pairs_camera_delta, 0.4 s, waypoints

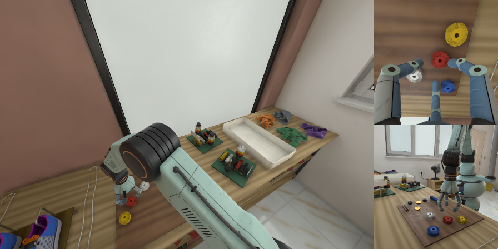R -301 376 665, 2 82 57, -100 -2 7, 57, tips 0 -37 146, 31 18 146, -31 18 146. Base. Camera 780, 0 -81 -58

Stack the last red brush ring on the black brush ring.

position x=-11 y=+17 z=+8 rotation rx=+0.0 ry=-0.3 rz=+0.4 grip=-1 index index_x=+0 index_y=+0 index_z=+0 middle middle_x=+0 middle_y=+1 middle_z=+0 | base forward=+0 left=+0 turn_left=+0.0
